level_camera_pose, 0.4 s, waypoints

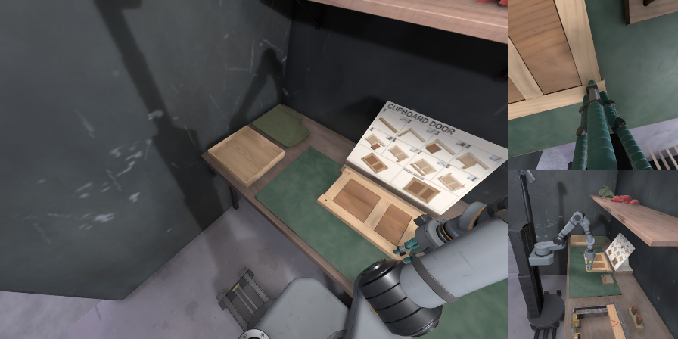R 533 718 167, 0 100 0, 96 0 -28, 26. Base. Camera 1589, 0 80 60, 100 0 0
R633680292500600500596500472026 B500500500

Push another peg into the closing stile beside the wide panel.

R633678292
